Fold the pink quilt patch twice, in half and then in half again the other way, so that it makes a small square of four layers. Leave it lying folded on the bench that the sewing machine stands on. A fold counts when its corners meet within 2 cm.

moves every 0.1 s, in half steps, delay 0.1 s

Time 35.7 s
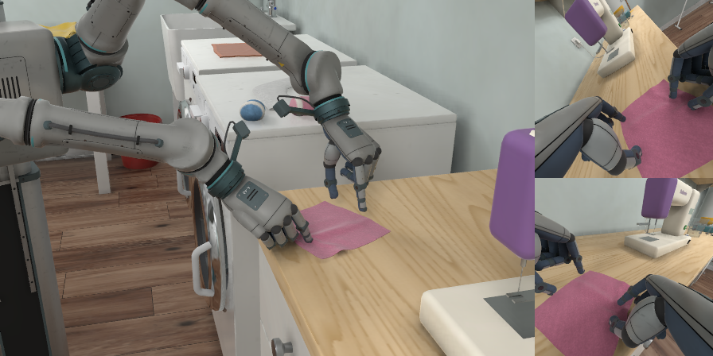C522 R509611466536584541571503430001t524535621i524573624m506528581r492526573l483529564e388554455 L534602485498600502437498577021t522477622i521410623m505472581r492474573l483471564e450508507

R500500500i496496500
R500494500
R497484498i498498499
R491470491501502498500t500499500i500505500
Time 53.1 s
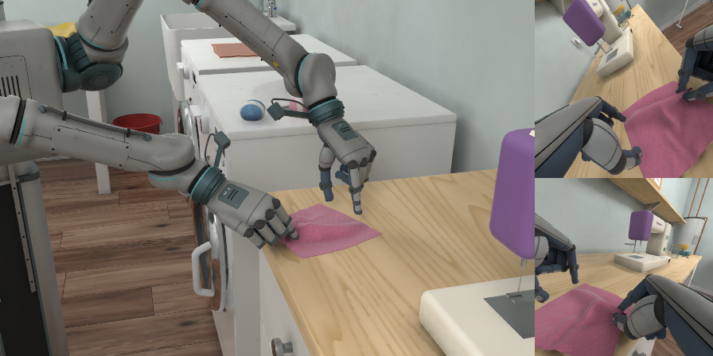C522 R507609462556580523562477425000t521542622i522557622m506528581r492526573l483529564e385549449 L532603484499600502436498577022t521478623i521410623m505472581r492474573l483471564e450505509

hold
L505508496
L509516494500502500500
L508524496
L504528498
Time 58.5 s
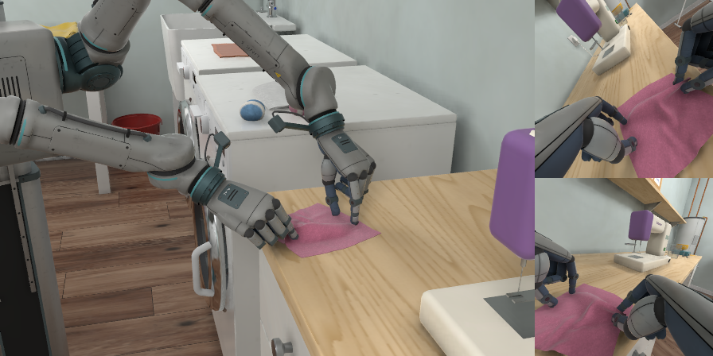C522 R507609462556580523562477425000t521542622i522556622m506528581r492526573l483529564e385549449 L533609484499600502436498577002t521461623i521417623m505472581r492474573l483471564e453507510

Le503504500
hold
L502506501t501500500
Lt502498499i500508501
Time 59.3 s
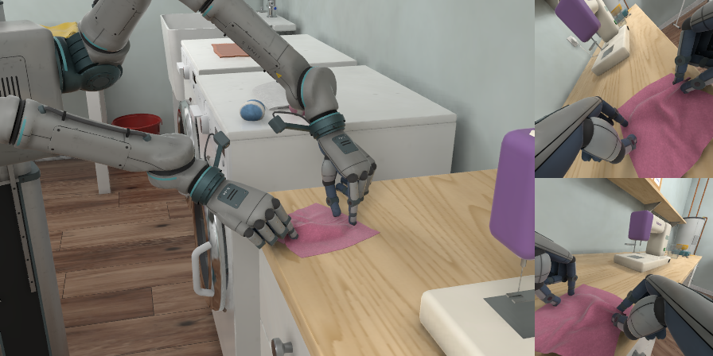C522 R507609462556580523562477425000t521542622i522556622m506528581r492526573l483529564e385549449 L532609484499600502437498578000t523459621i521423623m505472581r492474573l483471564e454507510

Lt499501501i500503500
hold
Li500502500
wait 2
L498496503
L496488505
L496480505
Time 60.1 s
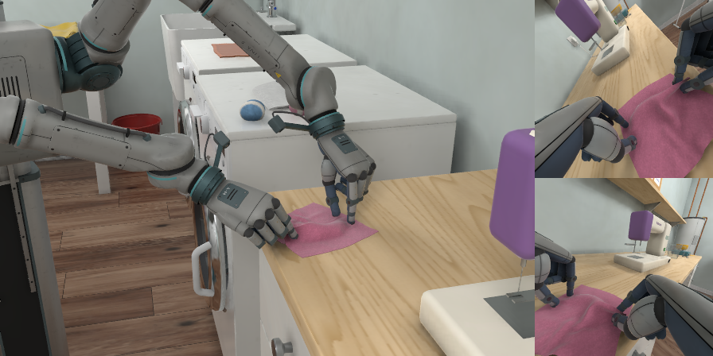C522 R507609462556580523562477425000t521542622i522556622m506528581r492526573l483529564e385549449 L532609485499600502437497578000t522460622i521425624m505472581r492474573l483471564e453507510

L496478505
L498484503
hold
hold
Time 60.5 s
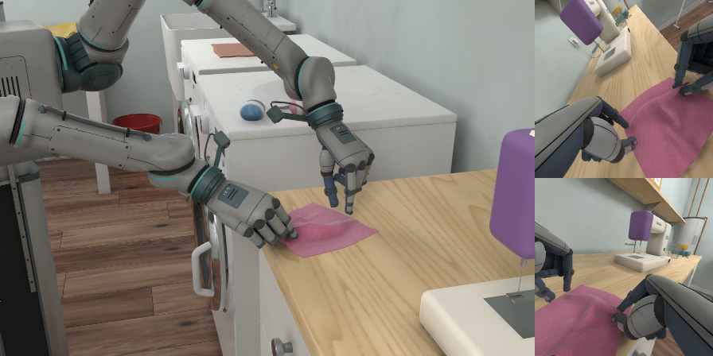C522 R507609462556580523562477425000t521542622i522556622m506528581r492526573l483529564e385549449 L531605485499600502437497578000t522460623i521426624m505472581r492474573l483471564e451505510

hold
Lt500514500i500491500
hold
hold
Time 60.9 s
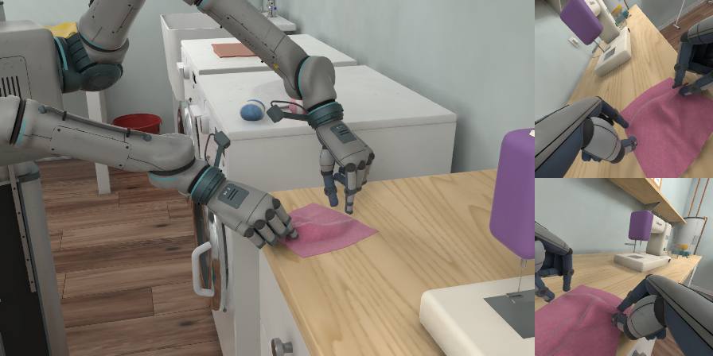C522 R507609462556580523562477425000t521542622i522556622m506528581r492526573l483529564e385549449 L531605485498600503437497578000t521463623i521424624m505472581r492474573l483471564e451505510

Li500495500
Li500495500
Li500495500
hold
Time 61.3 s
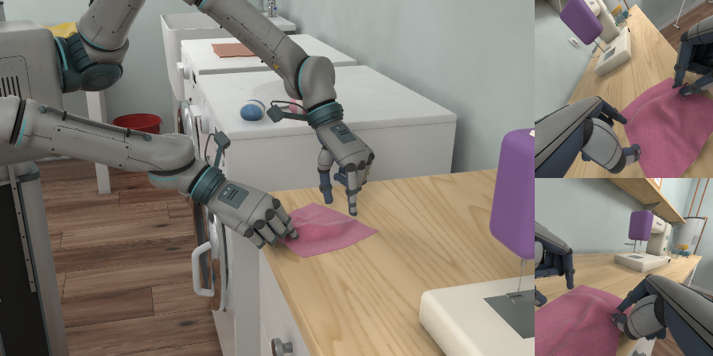C522 R507609462556580523562477425000t521542622i522556622m506528581r492526573l483529564e385549449 L532605485498600503437497578016t522474622i521415623m505472581r492474573l483471564e451505510

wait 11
Li501502500
hold
Li500503500
Li500505500
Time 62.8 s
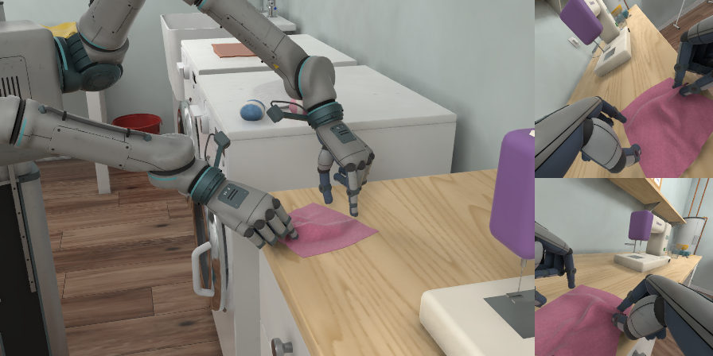C522 R507609462556580523562477425000t521542622i522556622m506528581r492526573l483529564e385549449 L531605485498600503437497578017t521474623i521414623m505472581r492474573l483471564e451505510

Li500506500
Li500505500
hold
hold
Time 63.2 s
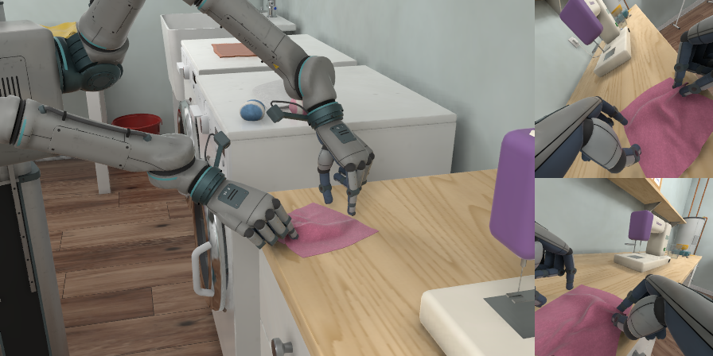C522 R507609462556580523562477425000t521542622i522556622m506528581r492526573l483529564e385549449 L531605485498600503437497578014t522474623i521420623m505472581r492474573l483471564e451505510

hold
L500502497500496500500i500501500
L501506496500494500500
L501516496500496500500
L501522498
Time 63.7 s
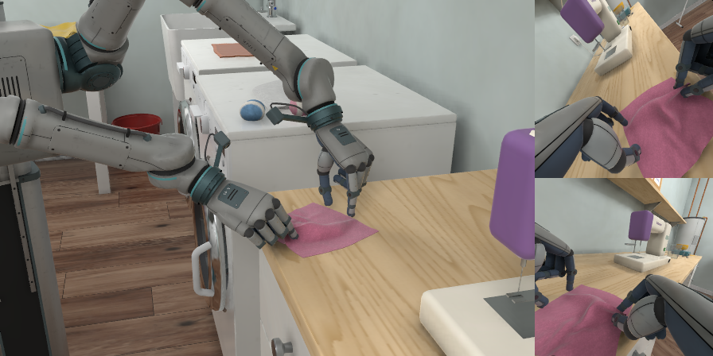C522 R507609462556580523562477425000t521542622i522556622m506528581r492526573l483529564e385549449 L531606485498600502435497576013t522474623i521421623m505472581r492474573l483471564e450506509

L500520500
L500514500
hold
hold
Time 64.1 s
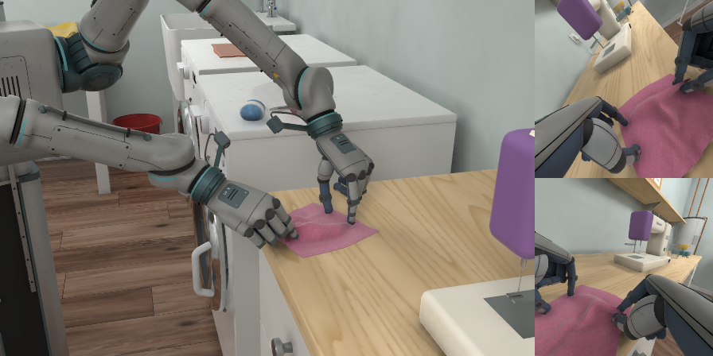C522 R507609462556580523562477425000t521542622i522556622m506528581r492526573l483529564e385549449 L532609485498600502435497576013t522474622i521421623m505472581r492474573l483471564e452507509

hold
Li500507500
hold
Li500507500
Li500506500
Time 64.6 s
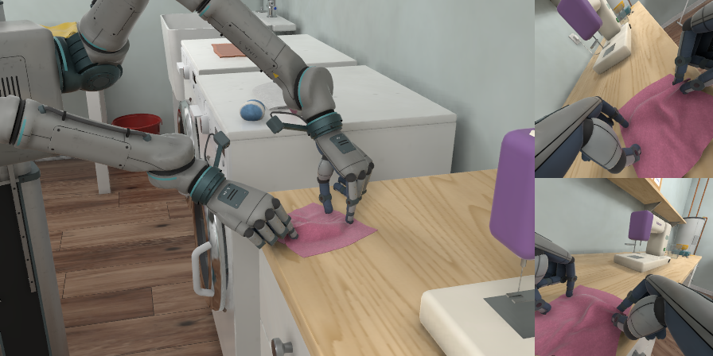C522 R507609462556580523562477425000t521542622i522556622m506528581r492526573l483529564e385549449 L532609485499600502435497576011t522474622i521426623m505472581r492474573l483471564e452507509

hold
hold
hold
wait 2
L500492500
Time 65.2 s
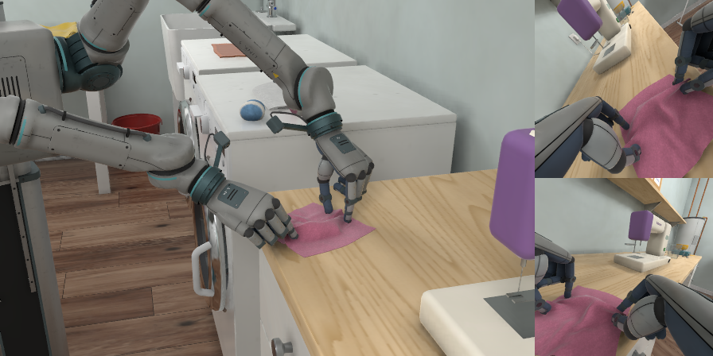C522 R507609462556580523562477425000t521542622i522556622m506528581r492526573l483529564e385549449 L532609485499600502435498576009t522474623i521430623m505472581r492474573l483471564e452507509

L503482500
L508474496
L510476493
L508486496
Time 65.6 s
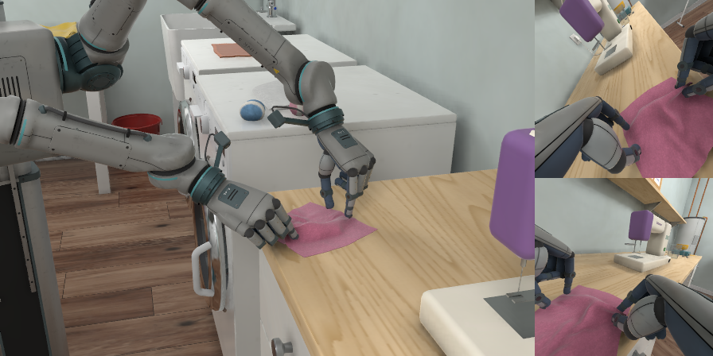C522 R507609462556580523562477425000t521542622i522556622m506528581r492526573l483529564e385549449 L532606484498600502435497576008t522474623i521431623m505472581r492474573l483471564e451506509

hold
hold
L500500500
L500502500500498500500
L500506500
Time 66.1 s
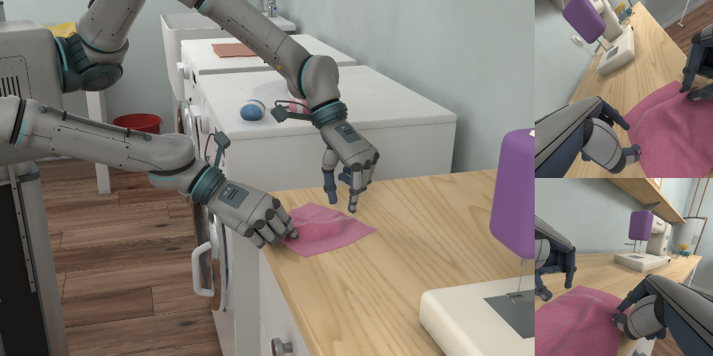C522 R507609462556580523562477425000t521542622i522556622m506528581r492526573l483529564e385549449 L533604484498600502435497576008t522474623i521431623m505472581r492474573l483471564e450507508

L499514502500498500500
L499522502
L500524500500498500500e514506505
L500518500
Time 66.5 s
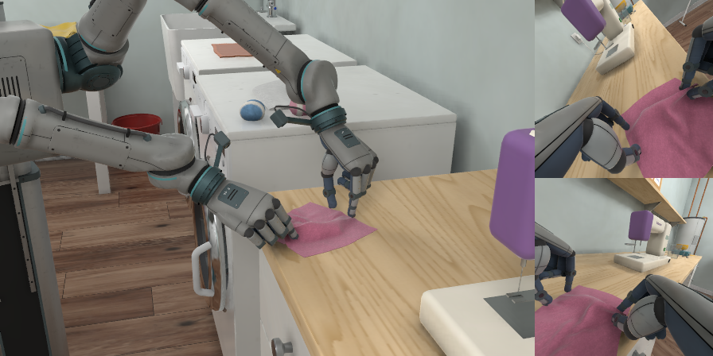C522 R507609462556580523562477425000t521542622i522556622m506528581r492526573l483529564e385549449 L533607484498600502434497575008t522474623i521431623m505472581r492474573l483471564e451508508

L500512500
hold
hold
hold
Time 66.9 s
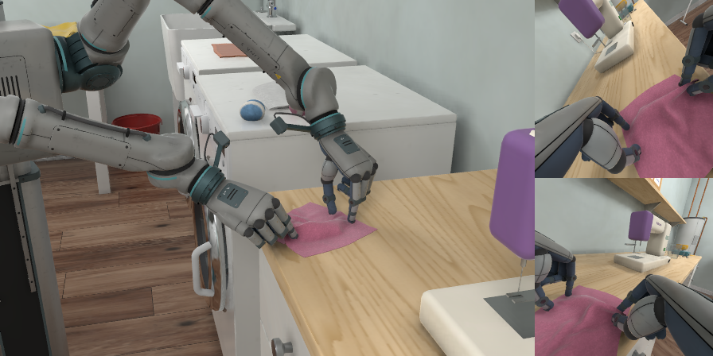C522 R507609462556580523562477425000t521542622i522556622m506528581r492526573l483529564e385549449 L533609484499600502433497574008t522474622i521431623m505472581r492474573l483471564e453508509

Li500506500
hold
hold
Li500506499
hold
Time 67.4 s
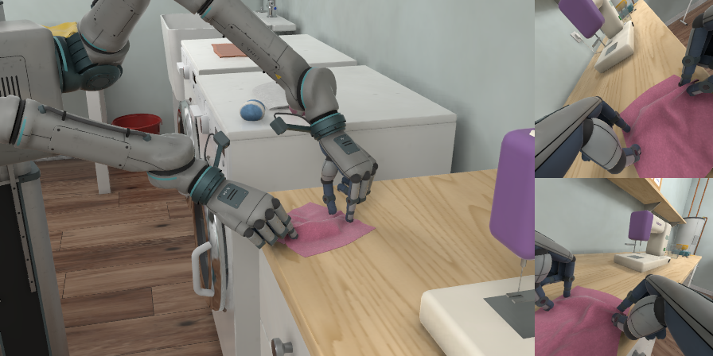C522 R507609462556580523562477425000t521542622i522556622m506528581r492526573l483529564e385549449 L533609484498600502433497574005t521474622i521436623m505472581r492474573l483471564e453508509

hold
hold
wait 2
Lt500487500i500506498
hold
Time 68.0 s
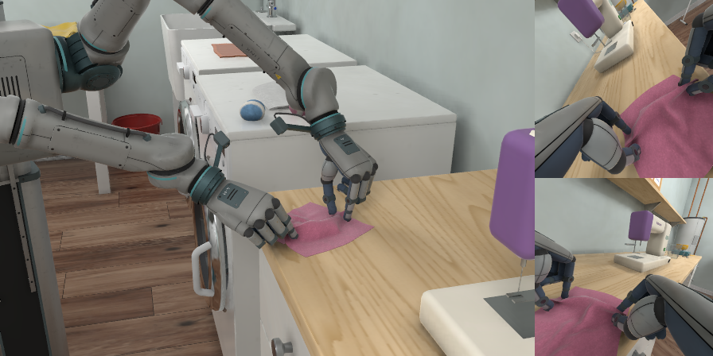C522 R507609462556580523562477425000t521542622i522556622m506528581r492526573l483529564e385549449 L533609484498600502433497574003t521474622i521440622m505472581r492474573l483471564e453508508

Li500505499
Li500503500
hold
Li500501500
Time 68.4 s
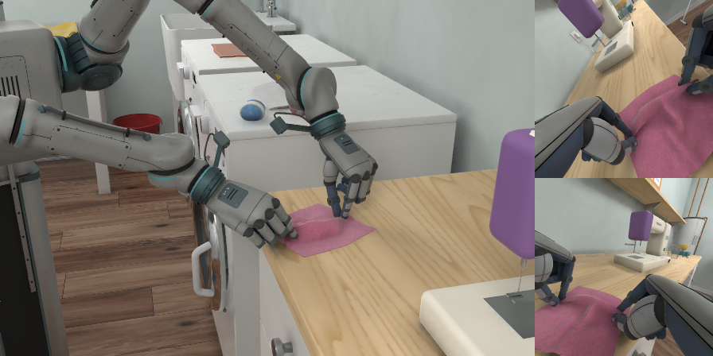C522 R507609462556580523562477425000t521542622i522556622m506528581r492526573l483529564e385549449 L533609484498600502433497574000t521462622i521447621m505472581r492474573l483471564e453508508

Li500499500
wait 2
L501502498
L501498498
L501490498
L501484498
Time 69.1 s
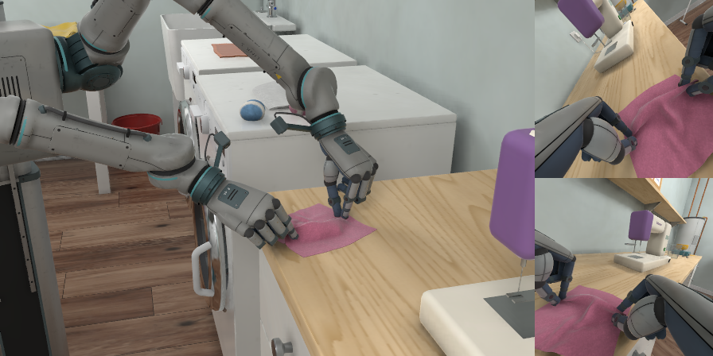C522 R507609462556580523562477425000t521542622i522556621m506528581r492526573l483529564e385549449 L533609484498600503433497574000t521461622i521446621m505472581r492474573l483471564e453508508

L501484498
L501488498
hold
L502498501
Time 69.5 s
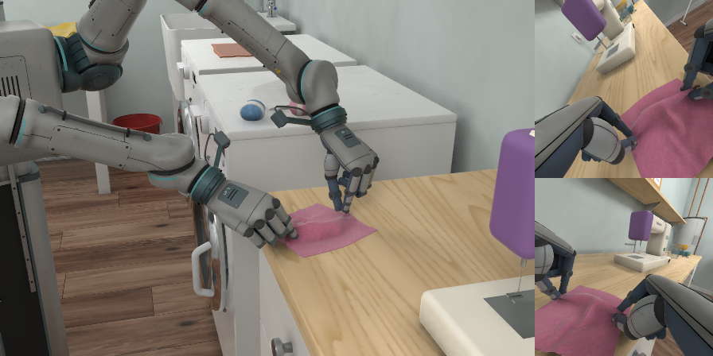C522 R507609462556580523562477425000t521542622i522556622m506528581r492526573l483529564e385549449 L533606483498600502433497574000t521461622i521446621m505472581r492474573l483471564e451507508

hold
L500500500
Lt500510500i500492502
Lt500515500i499495501
Lt500515500i499491502
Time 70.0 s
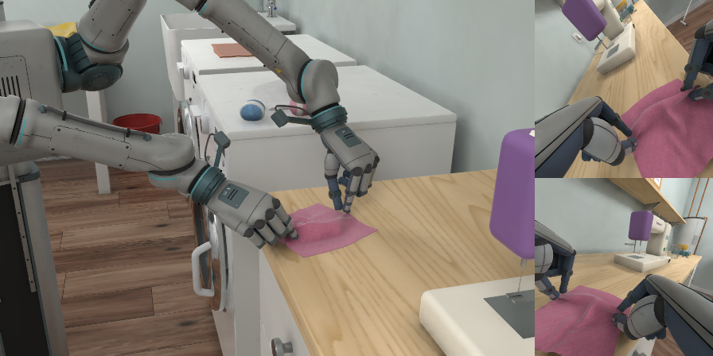C522 R507609462556580523562477425000t521542622i522556622m506528581r492526573l483529564e385549449 L534606483498600502433497574000t521465622i521442622m505472581r492474573l483471564e451507508

Lt500509500i499490502
Li500489502
Li500490501
Li500491501
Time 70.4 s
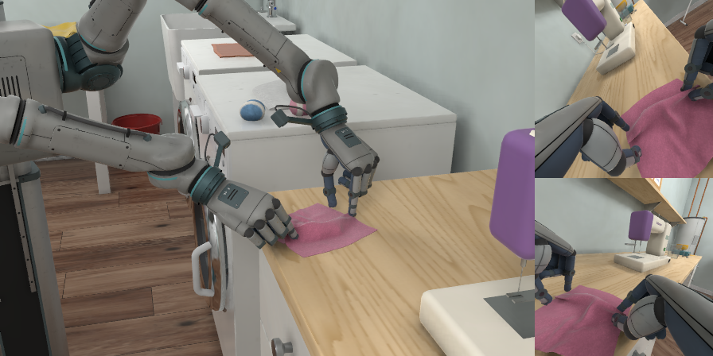C522 R507609462556580523562477425000t521542622i522556622m506528581r492526573l483529564e385549449 L534606483498600502433497574011t521477622i520431624m505472581r492474573l483471564e451507508

Li500491500
Li500491500
Li501491500
Li501491499
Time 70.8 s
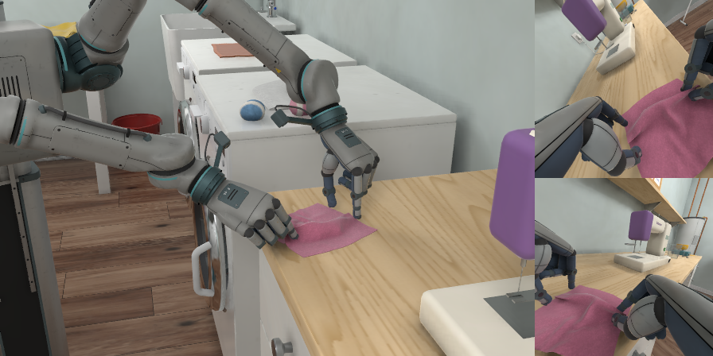C522 R507609462556580523562477425000t521542622i522556622m506528581r492526573l483529564e385549449 L534606483498600503433497574017t521477622i520420624m505472581r492474573l483471564e451507508

Li501492499
hold
hold
L496498505500502500500
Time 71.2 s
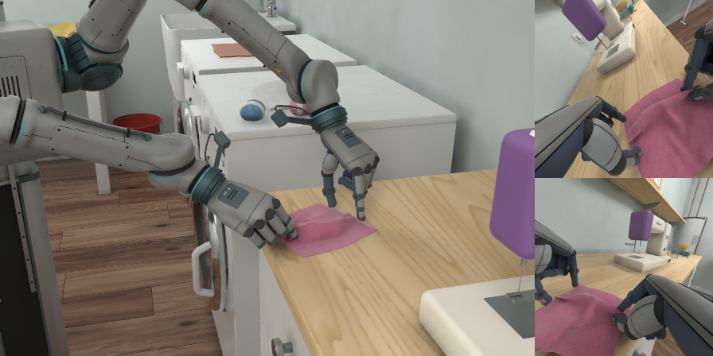C522 R507609462556580523562477425000t521542622i522556622m506528581r492526573l483529564e385549449 L534606483498600503433497574021t521477622i521411623m505472581r492474573l483471564e451507508

L491498509
L493510507500502500500
L496522502
L499522502
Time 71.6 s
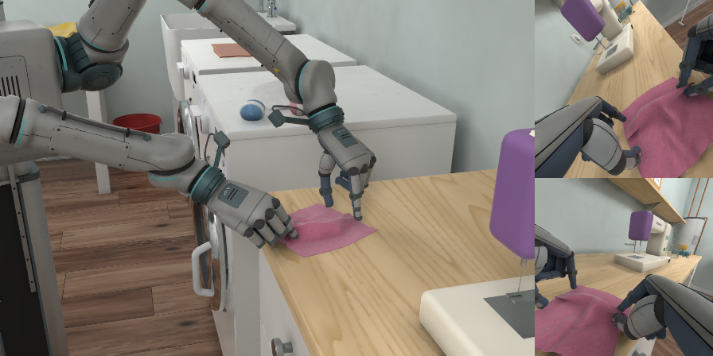C522 R507609462556580523562477425000t521542622i522556622m506528581r492526573l483529564e385549449 L532607485498600503434497575021t521477622i521411623m505472581r492474573l483471564e451506509

L500514500
L500506500
hold
L500504500
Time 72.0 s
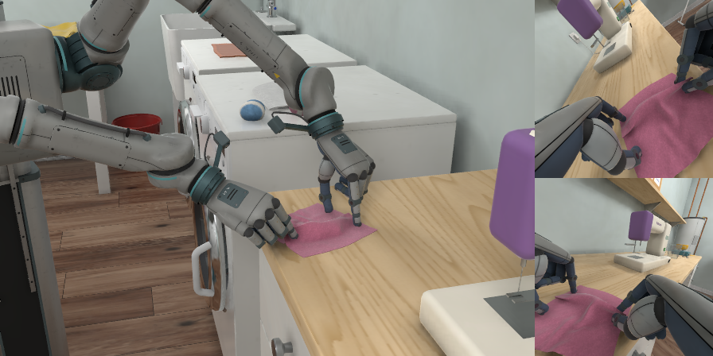C522 R507609462556580523562477425000t521542622i522556622m506528581r492526573l483529564e385549449 L532609485498600502434497575021t521477622i521410623m505472581r492474573l483471564e453507509

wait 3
L500506500502500501500
hold
hold
Lt500503500i500501500
Lt500495500i500507501
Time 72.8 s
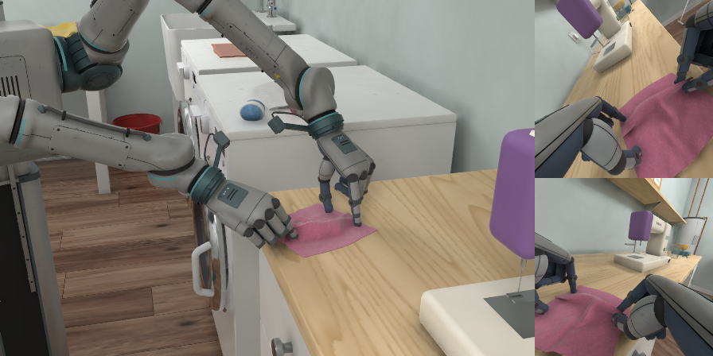C522 R507609462556580523562477425000t521542622i522556622m506528581r492526573l483529564e385549449 L532609485498600503434497575021t521477622i521410623m505472581r492474573l483471564e452508509

Li500510501
Li500513501
Li500513501
Li500509500
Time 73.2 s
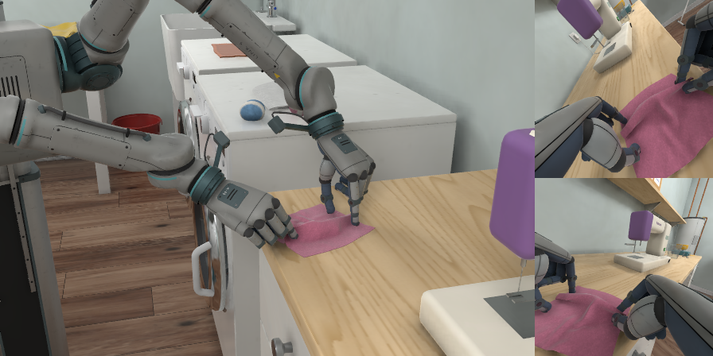C522 R507609462556580523562477425000t521542622i522556621m506528581r492526573l483529564e385549449 L532609485498600502434497575013t521473622i521417624m505472581r492474573l483471564e452507509

Li500502500
Li500496500
hold
hold
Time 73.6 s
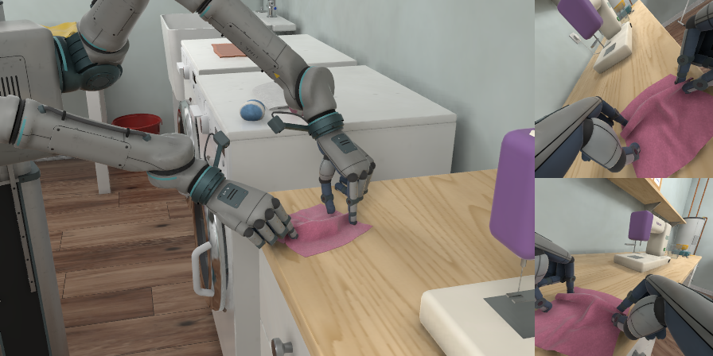C522 R507609462556580523562477425000t521542622i522556622m506528581r492526573l483529564e385549449 L532609485498600502434497575011t521472622i521420624m505472581r492474573l483471564e452507509

hold
Lt500505500i500491499
Li499490499
Li500490499
Li499490498
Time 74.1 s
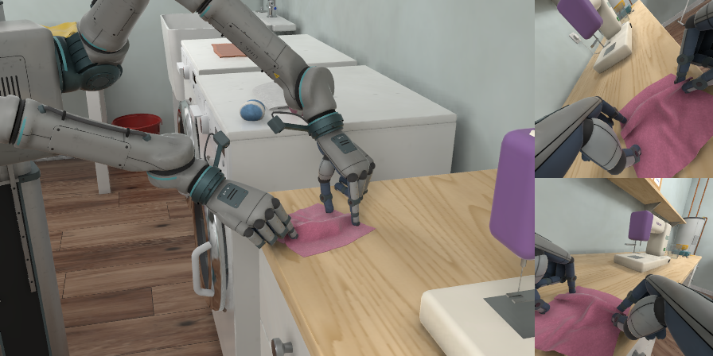C522 R507609462556580523562477425000t521542622i522556622m506528581r492526573l483529564e385549449 L532609485498600502434497575019t521476622i521413623m505472581r492474573l483471564e453507509

Li500490498
Li500491498
Li501492498
Li501496499
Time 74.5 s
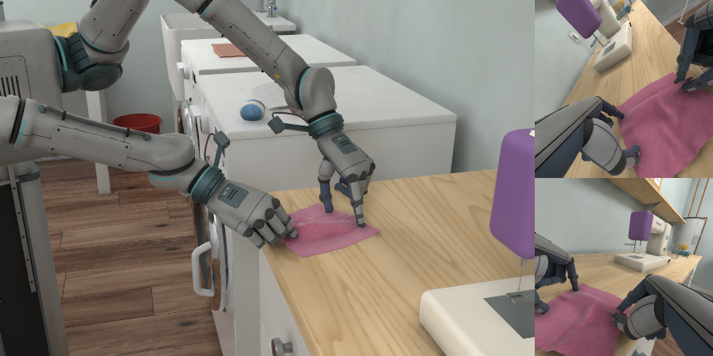C522 R507609462556580523562477425000t521542622i522556622m506528581r492526573l483529564e385549449 L532609485498600503434496575024t521476622i521402621m505472581r492474573l483471564e452508509

Li500499500
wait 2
Lt501500500
L501502498t501499500
L501492498t501499499
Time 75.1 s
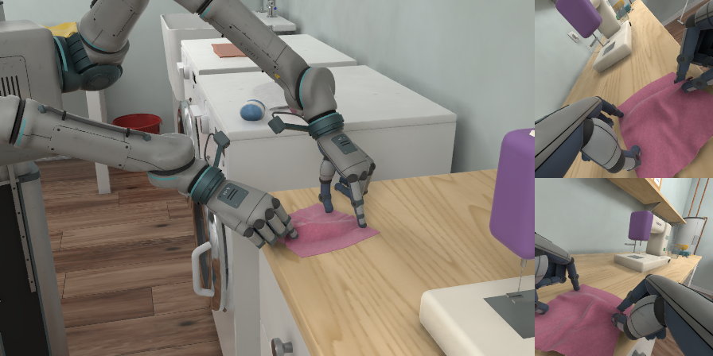C522 R507609462556580523562477425000t521542622i522556621m506528581r492526573l483529564e385549449 L532609485498600503434496575026t521476622i521399620m505472581r492474573l483471564e452508508

L501482498
L502474497
L504476495
L502486497
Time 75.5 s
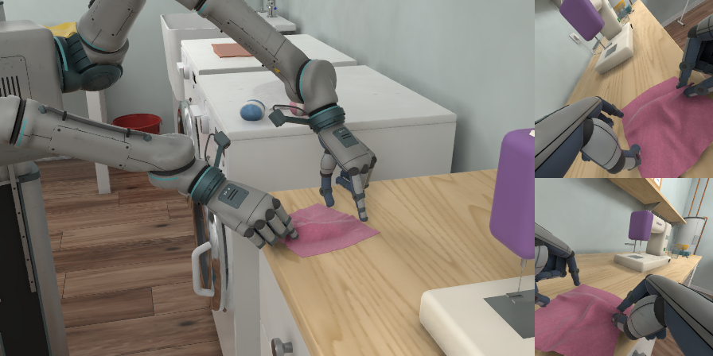C522 R507609462556580523562477425000t521542622i522556622m506528581r492526573l483529564e385549449 L533605484498600503434496575025t522475621i521399620m505472581r492474573l483471564e451507508

L501496498
hold
hold
Lt500498500i500512503
Lt500497500i501513503
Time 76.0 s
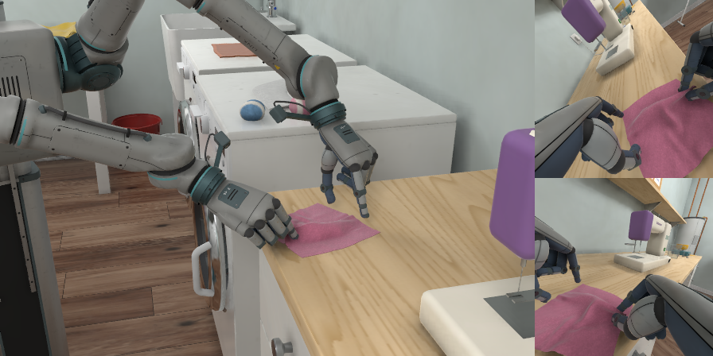C522 R507609462556580523562477425000t521542622i522556622m506528581r492526573l483529564e385549449 L533604484498600503434496575025t522475621i521399620m505472581r492474573l483471564e450506508

Li501513503
Li500511501
Li500508501
Lt500501501i500506500
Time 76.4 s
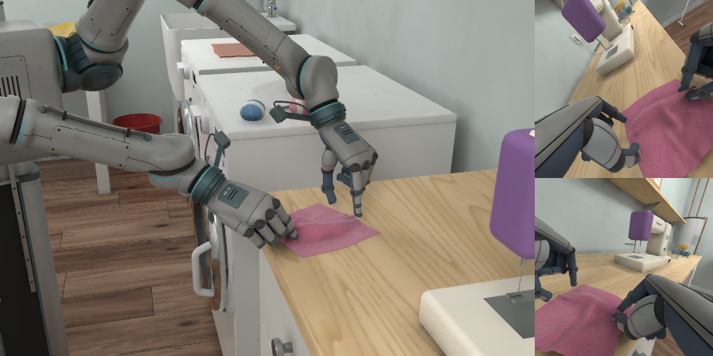C522 R507609462556580523562477425000t521542622i522556621m506528581r492526573l483529564e385549449 L533604484498600503434496575014t522472621i522415623m505472581r492474573l483471564e450506508

Lt499503502i500505500
Lt499502501i500503500
Li500504500
Li500504500
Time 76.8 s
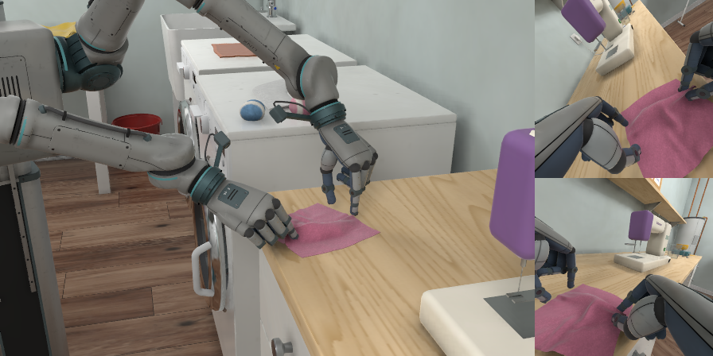C522 R507609462556580523562477425000t521542622i522556622m506528581r492526573l483529564e385549449 L533604484498600503434496575012t521474622i521422624m505472581r492474573l483471564e450506508

Li500502500
Li500501500
L501500498
L507502493498502499500e510502507
L511508488498504499500e515506506
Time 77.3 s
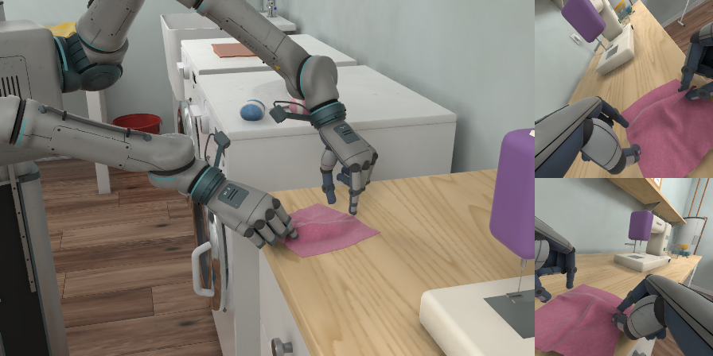C522 R507609462556580523562477425000t521542622i522556622m506528581r492526573l483529564e385549449 L533604484498600503434496575011t521474622i521425624m505472581r492474573l483471564e450507507

L508518489e516512502
L505526494
L501522498
L500514500
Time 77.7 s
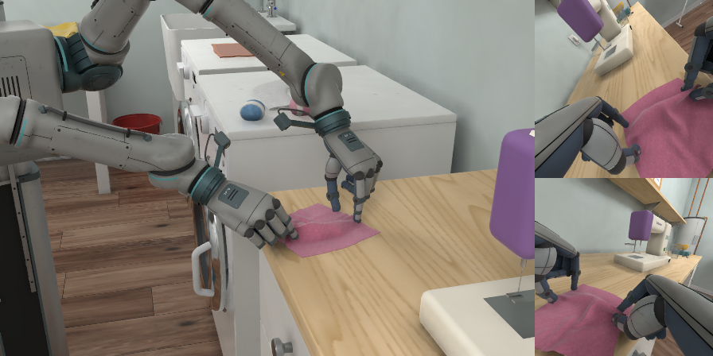C522 R507609462556580523562477425000t521542622i522556622m506528581r492526573l483529564e385549449 L535608482498600503436497576011t521474622i521425624m505472581r492474573l483471564e453509508

L500506500
L500506500
hold
hold
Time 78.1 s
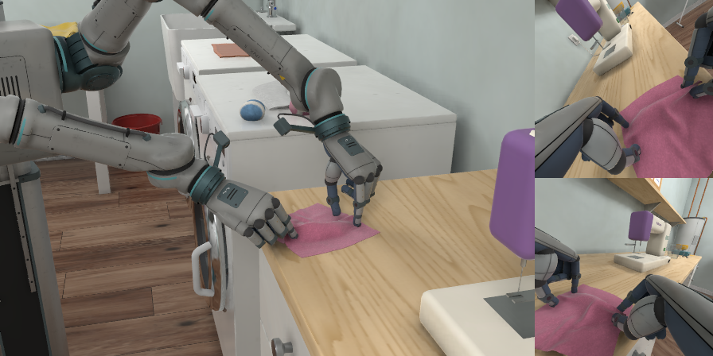C522 R507609462556580523562477425000t521542622i522556622m506528581r492526573l483529564e385549449 L535609482499600502436498576010t521474622i521426624m505472581r492474573l483471564e454509508

Lt500493501i500505500
Lt500487500i501506500
hold
Li500509499
Li499510499
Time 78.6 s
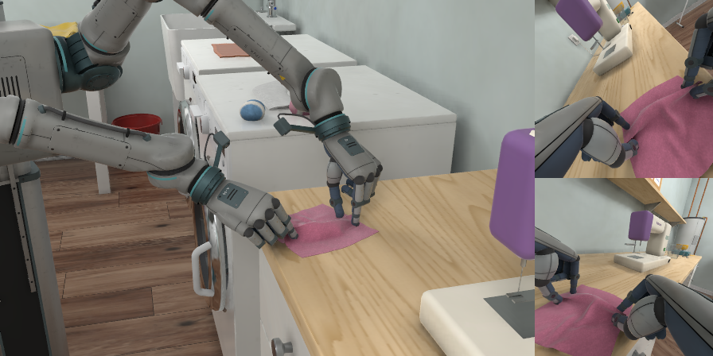C522 R507609462556580523562477425000t521542622i522556622m506528581r492526573l483529564e385549449 L535609482499600502435498576000t521464622i522430624m505472581r492474573l483471564e454509508

Li499510498
Li499510498
Lt500498500i500507498
Lt499497500
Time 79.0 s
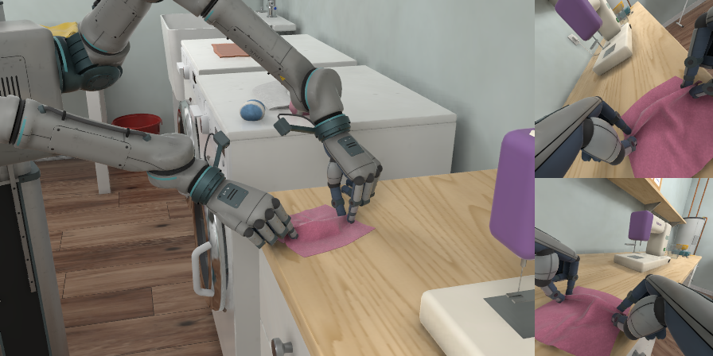C522 R507609462556580523562477425000t521542622i522556622m506528581r492526573l483529564e385549449 L535609482499600502435497576000t521461622i521442622m505472581r492474573l483471564e454509508

Lt499496500
hold
Li500502500
Lt500499500
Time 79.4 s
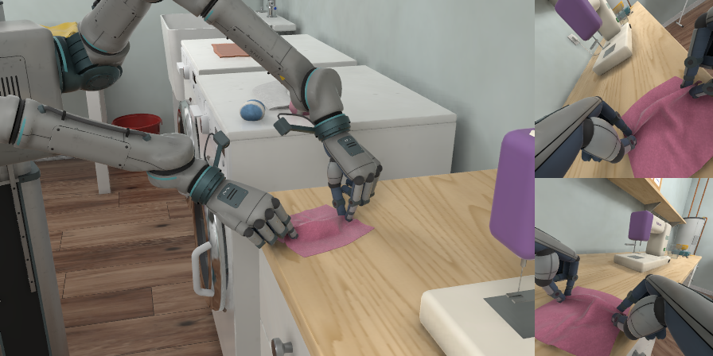C522 R507609462556580523562477425000t521542622i522556622m506528581r492526573l483529564e385549449 L535609482498600502435497576000t521459622i521444621m505472581r492474573l483471564e454509508

L500500500t501501500
L500494500t501502500
L501486498
L498480499
